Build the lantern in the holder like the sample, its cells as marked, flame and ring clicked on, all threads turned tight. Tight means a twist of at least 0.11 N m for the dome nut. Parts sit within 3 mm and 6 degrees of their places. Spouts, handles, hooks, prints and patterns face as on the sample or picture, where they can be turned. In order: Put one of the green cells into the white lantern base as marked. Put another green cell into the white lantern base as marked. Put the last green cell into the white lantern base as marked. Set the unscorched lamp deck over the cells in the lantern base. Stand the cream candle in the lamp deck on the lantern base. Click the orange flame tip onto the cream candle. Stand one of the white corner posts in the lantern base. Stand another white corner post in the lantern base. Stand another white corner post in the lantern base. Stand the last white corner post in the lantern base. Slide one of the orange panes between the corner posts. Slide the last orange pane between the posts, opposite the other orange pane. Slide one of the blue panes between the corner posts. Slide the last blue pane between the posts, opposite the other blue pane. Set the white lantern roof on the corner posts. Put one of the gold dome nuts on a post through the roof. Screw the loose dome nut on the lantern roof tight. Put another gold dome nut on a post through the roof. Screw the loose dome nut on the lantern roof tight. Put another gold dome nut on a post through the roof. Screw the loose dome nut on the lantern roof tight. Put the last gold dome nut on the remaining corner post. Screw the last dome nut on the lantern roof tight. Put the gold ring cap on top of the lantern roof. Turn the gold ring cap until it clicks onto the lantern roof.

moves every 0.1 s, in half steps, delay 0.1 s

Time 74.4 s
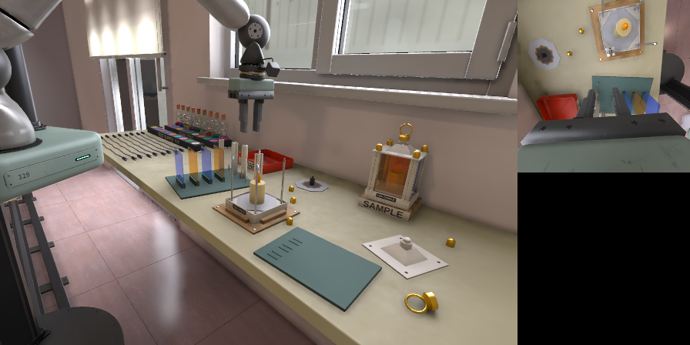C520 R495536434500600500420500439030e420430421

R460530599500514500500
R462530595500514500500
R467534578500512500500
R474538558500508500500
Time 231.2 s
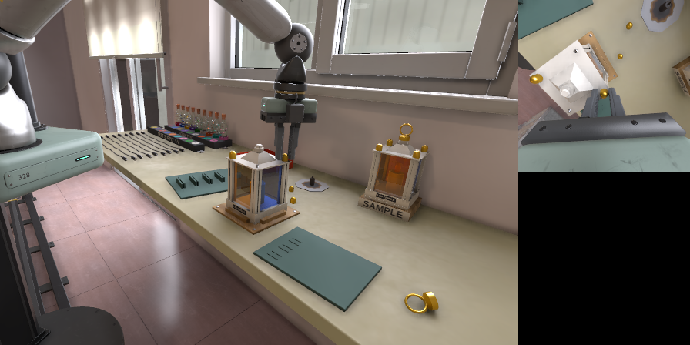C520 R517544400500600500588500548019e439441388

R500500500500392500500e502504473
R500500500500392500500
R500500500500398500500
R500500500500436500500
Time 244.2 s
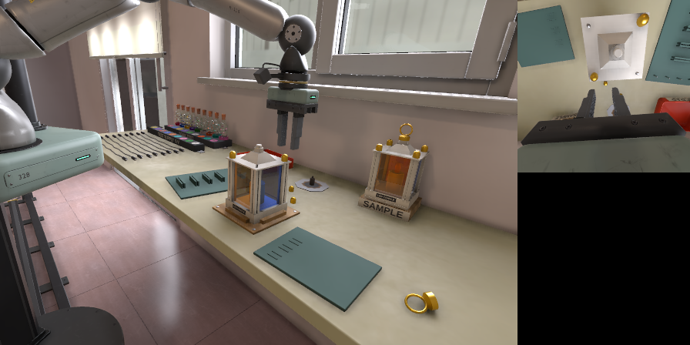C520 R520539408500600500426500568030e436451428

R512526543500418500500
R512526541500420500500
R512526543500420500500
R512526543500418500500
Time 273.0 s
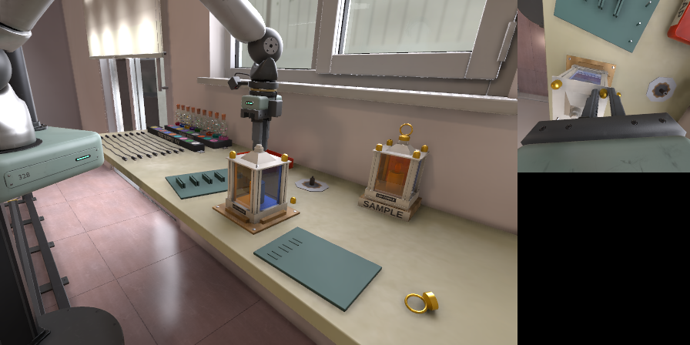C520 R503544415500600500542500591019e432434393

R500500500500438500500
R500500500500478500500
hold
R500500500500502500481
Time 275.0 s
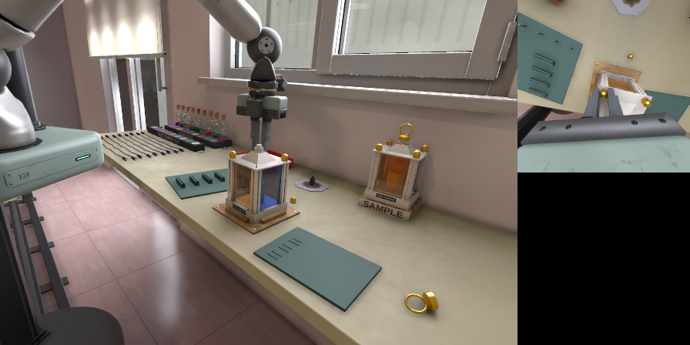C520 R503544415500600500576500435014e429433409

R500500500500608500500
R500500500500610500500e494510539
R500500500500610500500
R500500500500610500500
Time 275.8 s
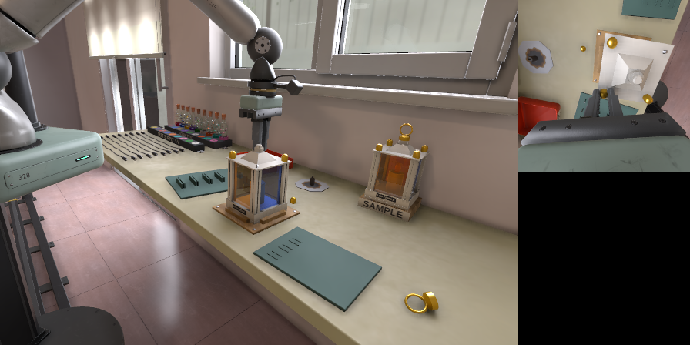C520 R503544415500600500428500431014e427437424

R500500500500610500500
R500500500500610500500
R500500500500610500500
R500500500500608500500
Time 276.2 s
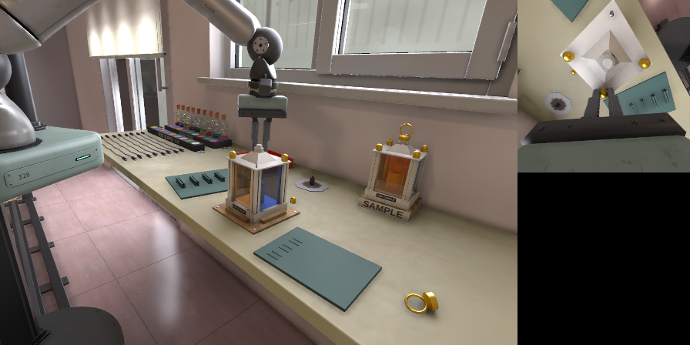C520 R503544415500600500400500498014e426440430

R500500500500608500500e494526539
R500500500500610500500
R500500500498610500500
R500500500498602500500
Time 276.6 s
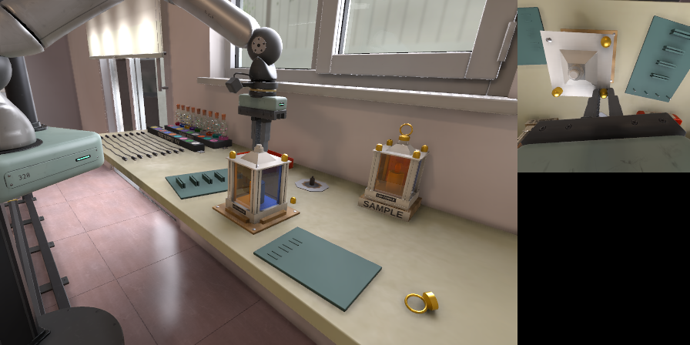C520 R503544415500600500439500579014e425447440

R500500500500562500500
hold
R500500500500502500500
hold
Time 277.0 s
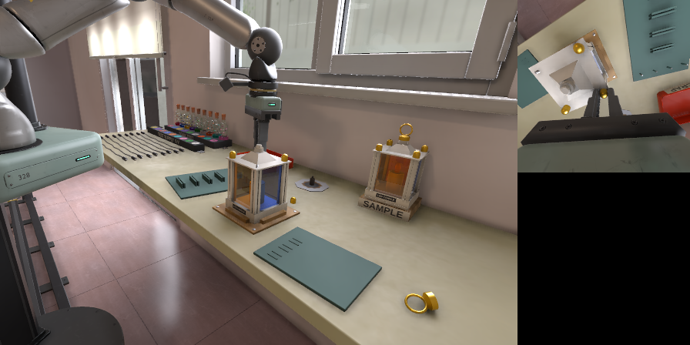C520 R503544416500600500463500593014e425448442

R500500500500500500510
R500500500500500500505
hold
hold
R500500500500492500500
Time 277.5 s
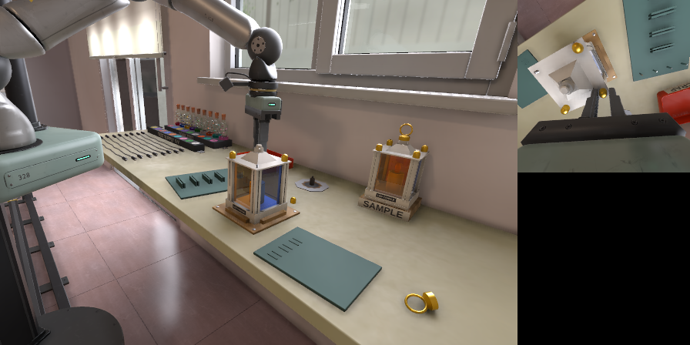C520 R503544416500600500463500593019e425448442

R500500500500454500500
R500500500500412500500
R500500498500394500500e502478473
R500500498500392500500
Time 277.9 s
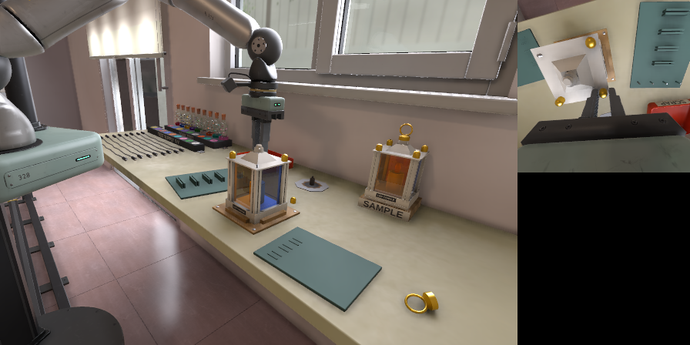C520 R503544416500600500434500575019e425446439

R500500500500390500500
R500500500500390500500
R500500500500390500500
R500500500500390500500
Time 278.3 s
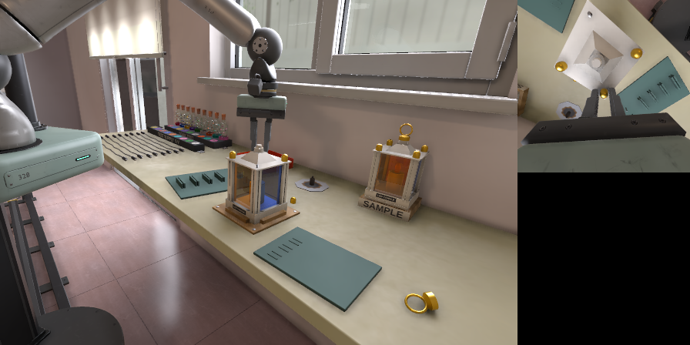C520 R503544415500600500400500501019e426441432

R500498500500392500500e504486471
R500500500500392500500
R500500500500390500500
R500500500500390500500
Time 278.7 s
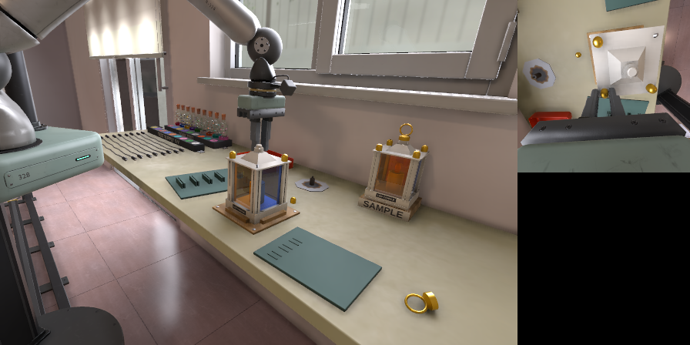C520 R503544415500600500440500420019e427437422

R500500500500390500500
R500500500500392500500
R500500500500392500500
R500500500500390500500e504494471
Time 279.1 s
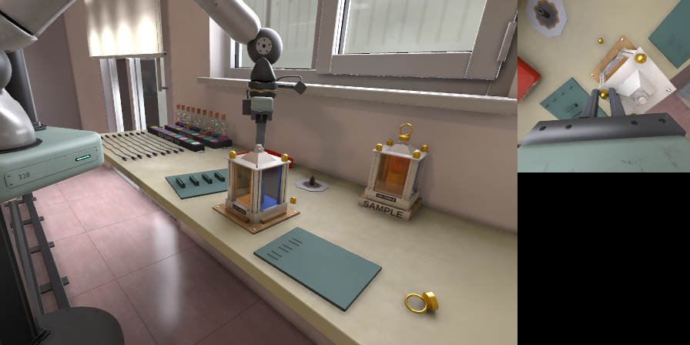C520 R503544415500600500519500402019e428434414

R500500500500390500500
R500500500500392500500
R500500500500392500500
R500500500500390500500
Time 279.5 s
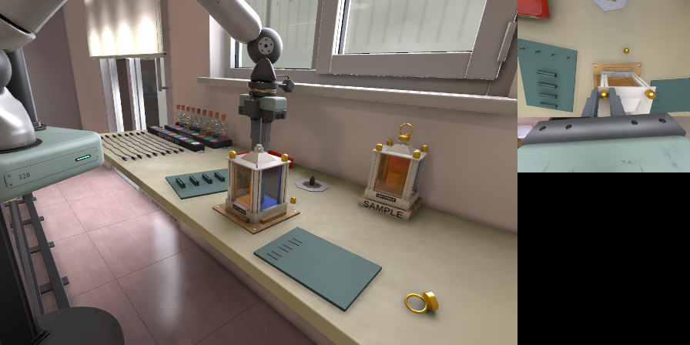C520 R503544415500600500580500440019e429433408

R500498500500390500500
R500500500500392500500
R500500500500390498500e504500473
R500500500500390500500
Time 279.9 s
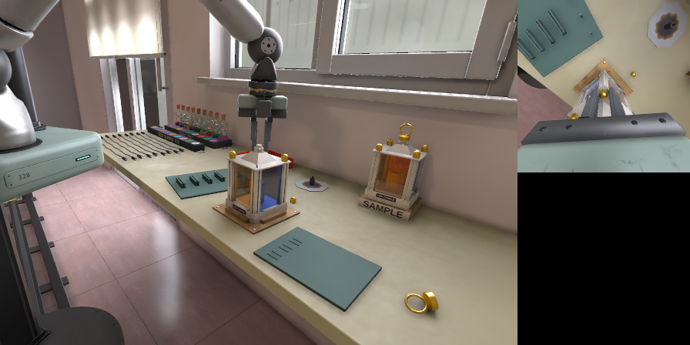C520 R503544415500600500596500530019e431433399

R500500500500390500500
R500502500500392500500
R500500500500392500500
R500500500500398500500
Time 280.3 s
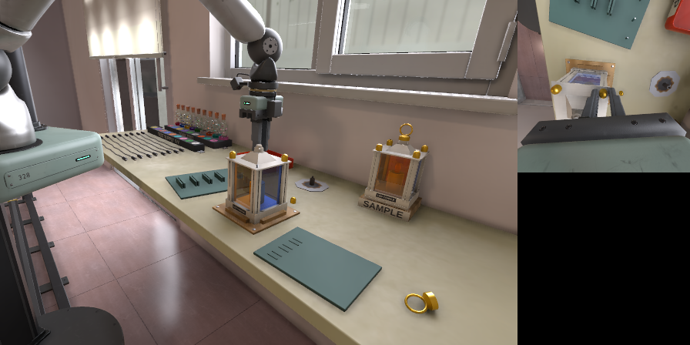C520 R503544415500600500551500586019e432434393

R500500498500436500500
hold
hold
R500500500500500500481
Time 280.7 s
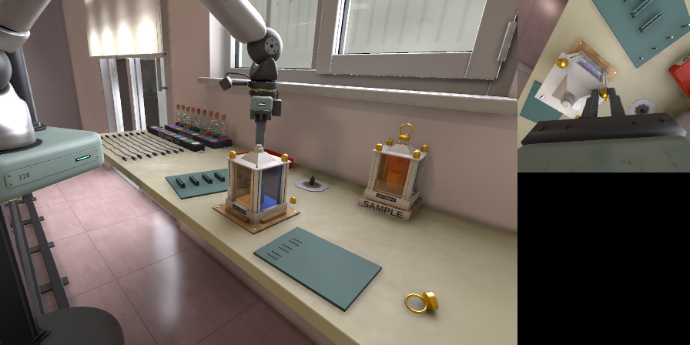C520 R503544415500600500504500600019e433435389

hold
hold
hold
R500500500500508500500
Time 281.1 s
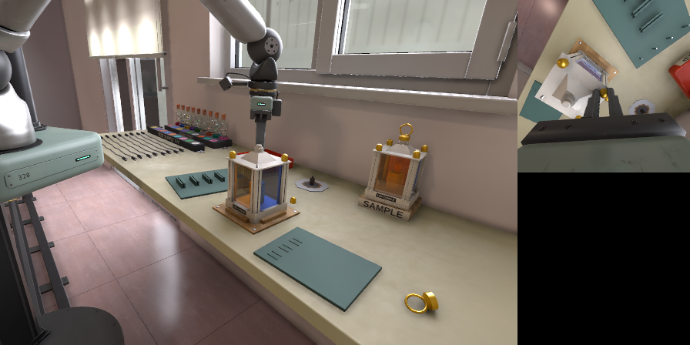C520 R503544415500600500504500600014e433435389

R500500500500548500500
R500500500500588500500e493494533
R500500502500606500500
R500500502500610500500
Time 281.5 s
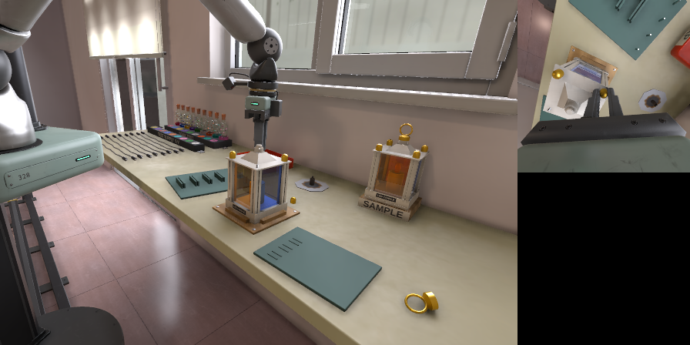C520 R503544415500600500538500592014e432434392

R500500500500610500500
R500500500500610500500
R500500500500610500500
R500500500500610500500e494498539
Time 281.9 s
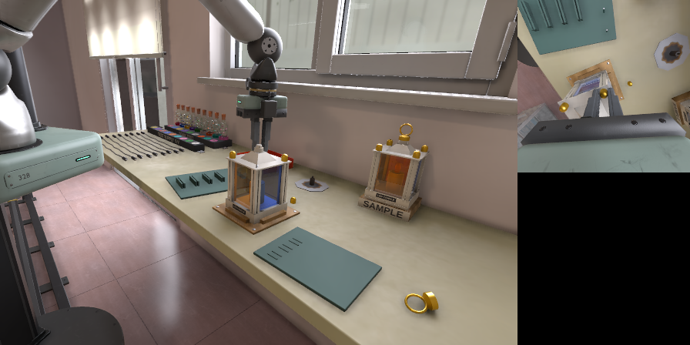C520 R503544415500600500597500524015e430433401

R500500500500610500500
R500502500500610500500
R500502500500610500500
R500500500500612500500
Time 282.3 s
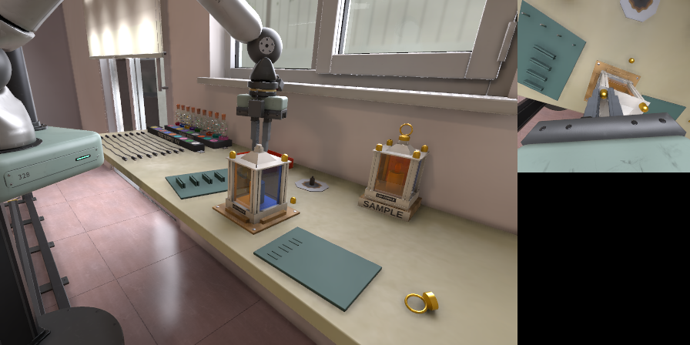C520 R503544415500600500583500444015e429433409

R500500500500612500500
R500502500500610500500e494510541
R500502500500610500500
R500502500500610500500
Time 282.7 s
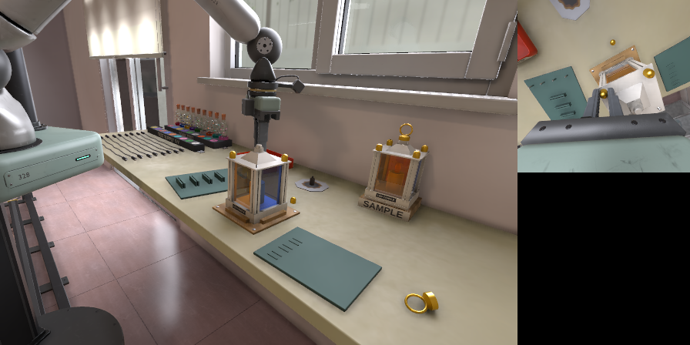C520 R503544415500600500524500403015e428434415

R498500500500610500500
R498500500500610500500
R500502500500612500500
R500502500502612500500e496518539
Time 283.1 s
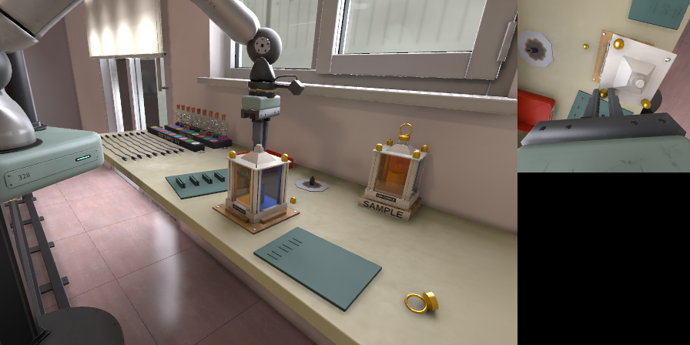C520 R503544415500600500444500417015e427437422

R500502500500610500500
R500502500500610500500
R500502500500612500500
R500502500500610500500
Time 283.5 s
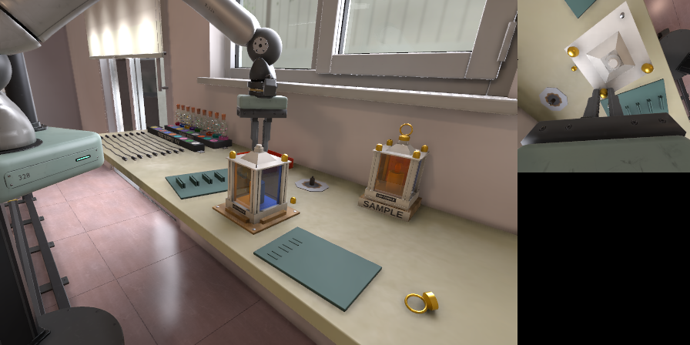C520 R503544415500600500400500497015e426441432

R500502500500610500500
R500502498500610500500e497526537
R498502498500612500500
R500502500500602500500
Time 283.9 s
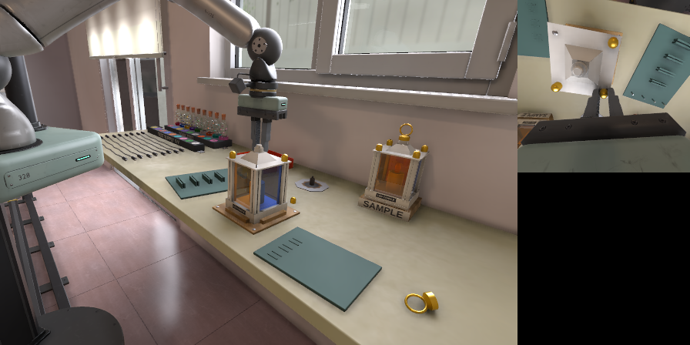C520 R503544415500600500431500572015e425447440

R500502500500562500500
R500500500500522500500
hold
R500500500500502500500
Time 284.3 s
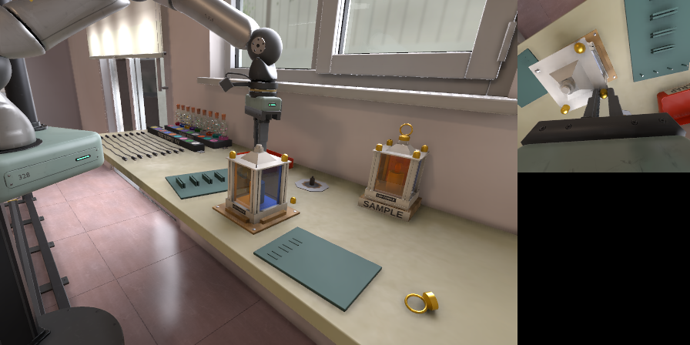C520 R503544415500600500462500593014e425448442

hold
R500500500500500500510
R500500500500500500506
R500502498
hold
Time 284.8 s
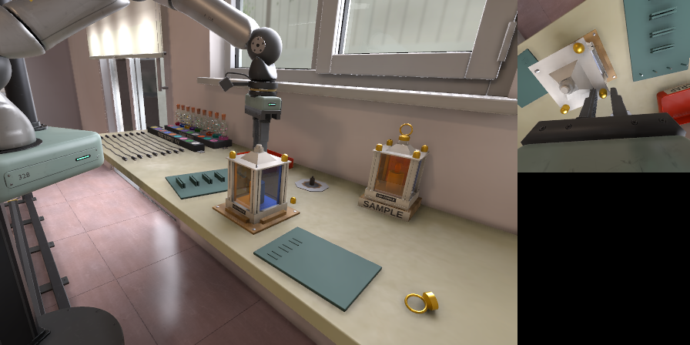C520 R503544415500600500463500593020e425448442

hold
hold
R500478500
R504458499500498500510
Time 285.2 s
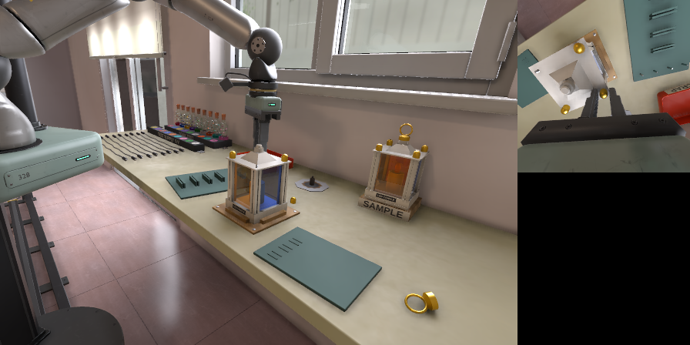C520 R503542415500600500463500593020e424448442

R524466500500480500500e509500491
R551494501500462500500
R569524500500446500500
R576544497500438500500
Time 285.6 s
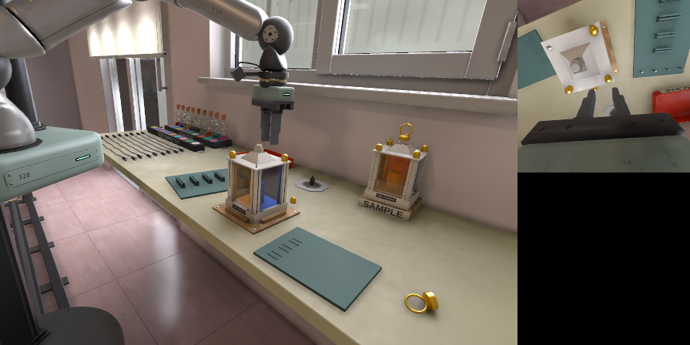C520 R513540415500600500440500580030e430451438

R572556497500444500500
R559564499500456500500
R538570500502470500500
R522576501502482500500
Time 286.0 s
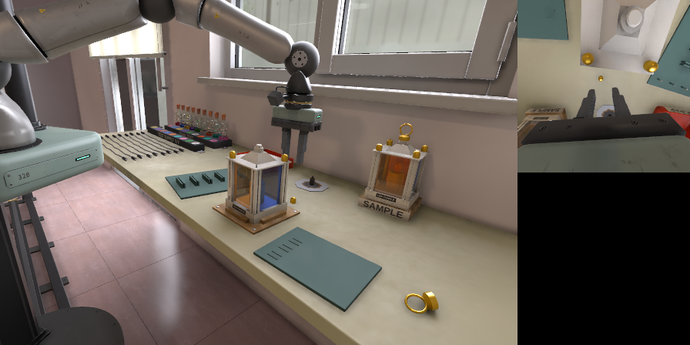C520 R525552415500600500418500557030e440461432

R508574501
R502570502e511540506
R500552500
R500532498
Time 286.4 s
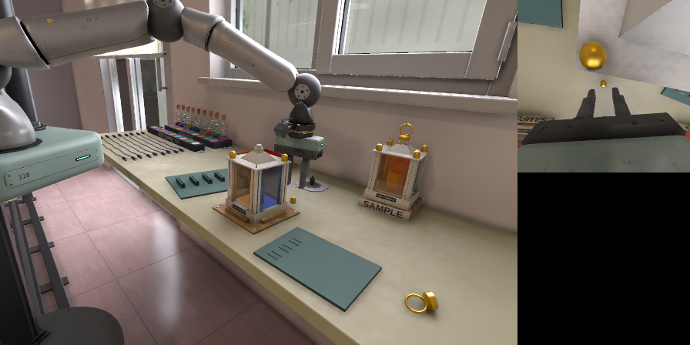C520 R527568415500600500415500552030e446473431

R500514498
hold
hold
hold
R500516500
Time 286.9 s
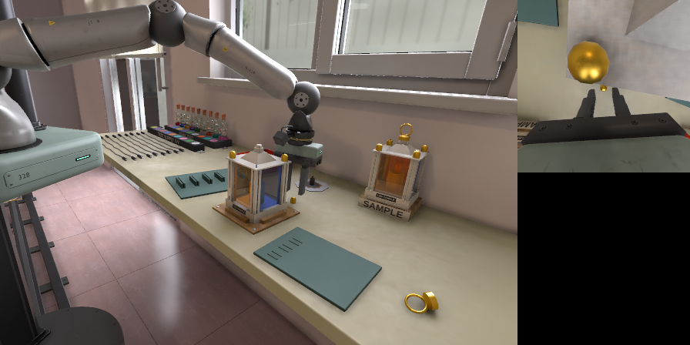C520 R527570415500600500415500552030e446474431

R498530500
R500532500
R500522500
R500514500
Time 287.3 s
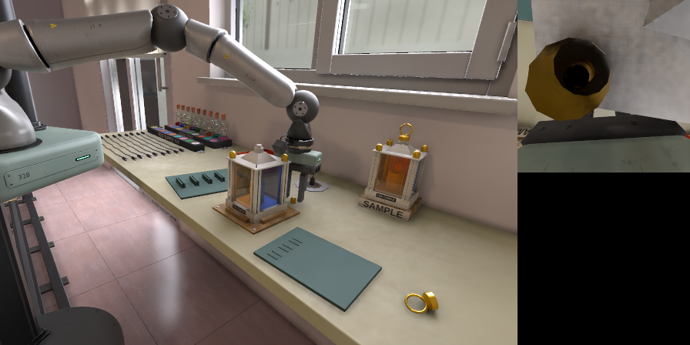C520 R527576415500600500415500552030e447476431

hold
hold
R500498500500500500470
hold
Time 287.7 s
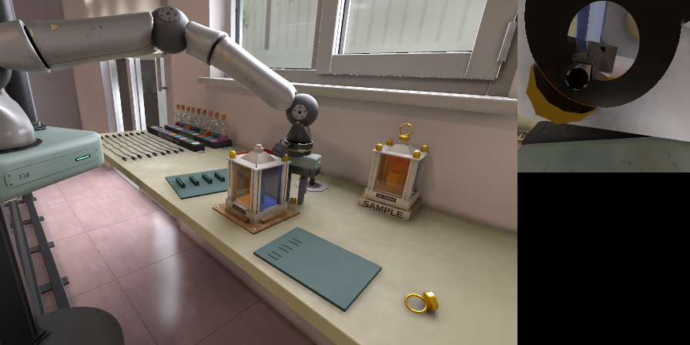C520 R527577415500600500415500552030e447477430

hold
hold
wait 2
R500482502
R500458502
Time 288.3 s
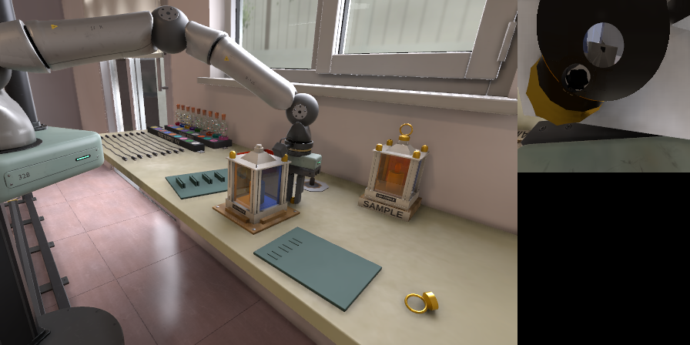C520 R527575415500600500415500552014e447476431

R500426500
R500404498
R497398496500496500500
R497406496500488500500e480454499
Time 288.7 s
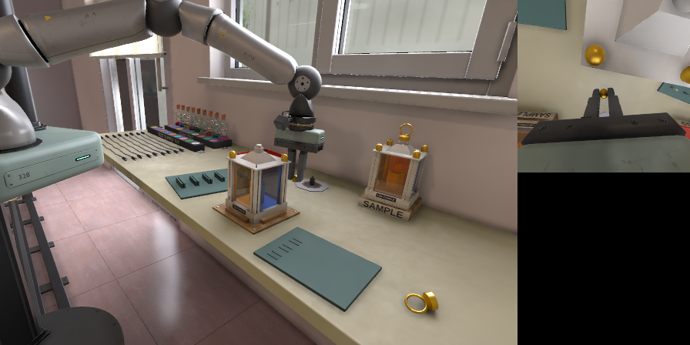C520 R527559415500600500415500552014e444468430

R495420497500476500500
R493434495498462500500
R492454489498446500500
R490470485500434502500
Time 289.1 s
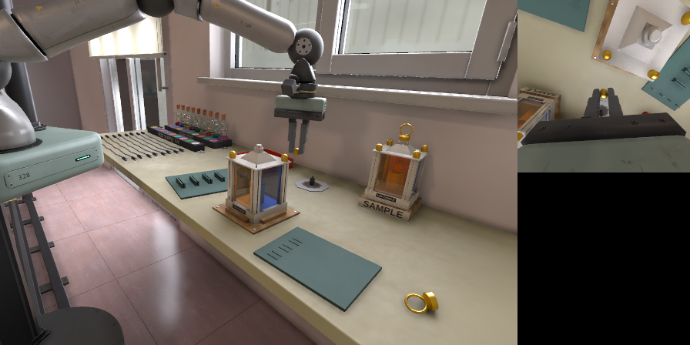C520 R525541414501600500403501525014e440457428

R487484484500424502500
R485490482500418500500
R485494482500414500500
R483494482500414500500e491474481
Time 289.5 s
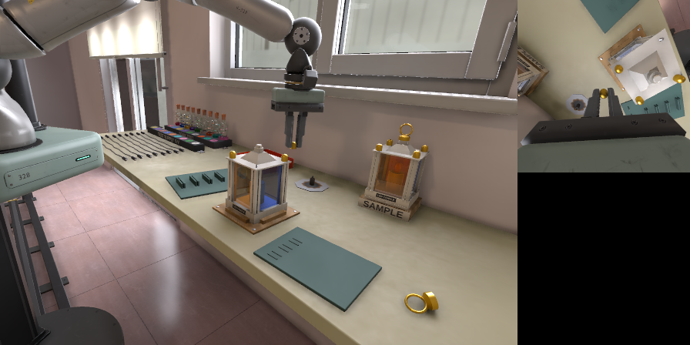C520 R523539410500600500404500473014e438451424

R485494484500414500500
R485494484500414500500
R485494482500414500500
R485492482500414500500
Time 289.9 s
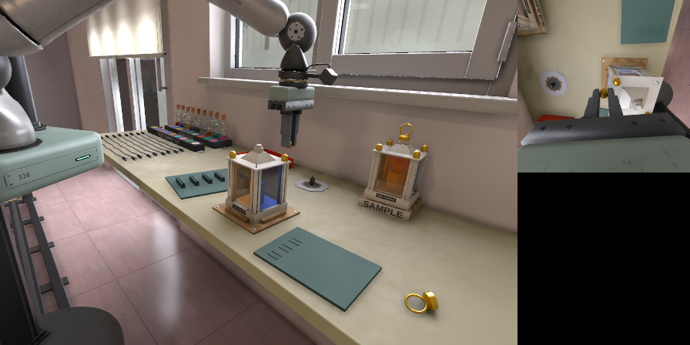C520 R519538406500600500441500419014e436445419

R485494482498414500500
R485494482498414502500
R485494484500414502500
R485494482500414500500e490480473
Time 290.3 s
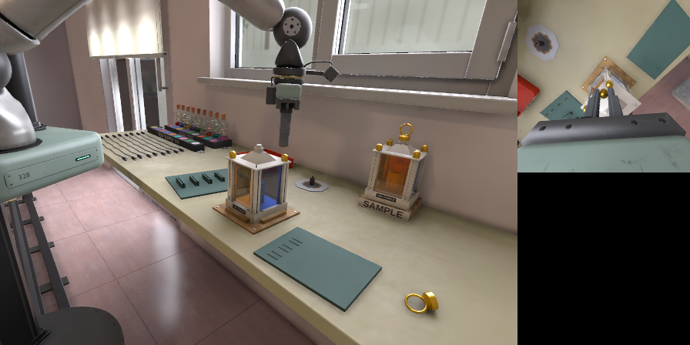C520 R516536403500600500503500400014e434440412

R485492482500414500500e488480473
R485494484500414500500e490482471
R485494482500412500500
R483494482500414500500
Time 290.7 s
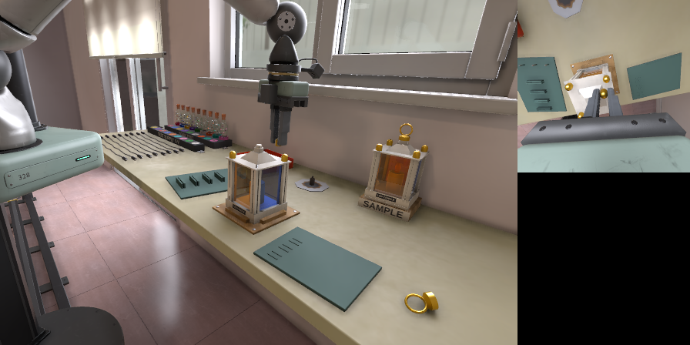C520 R512535398500600500570500429014e432435404

R485492484500414500500
R485494484500414500500
R485494482500414500500
R485494482500414500500
